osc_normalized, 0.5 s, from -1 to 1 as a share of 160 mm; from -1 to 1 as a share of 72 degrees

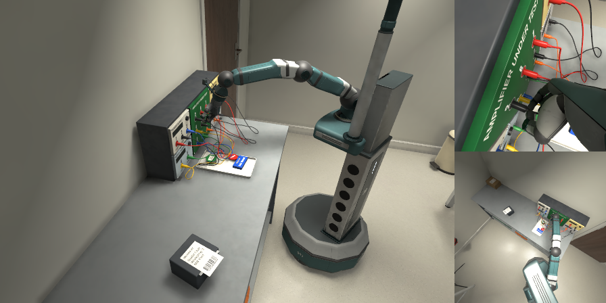R 476 654 186, 8 82 -57, 24 -57 -79, 0, tips 16 38 105, 19 52 107, 7 44 63. Base. Camera -468 1379 857, 59 -56 -58, -69 -73 0

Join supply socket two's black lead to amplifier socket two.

[-0.039, -0.023, 0.005, 0.000, 0.000, 0.000, 0.84, -0.006, -0.121, 0.051, -0.021, 0.151, 0.041, 0.000, 0.001, 0.047, 0.002, 0.000, -0.001]
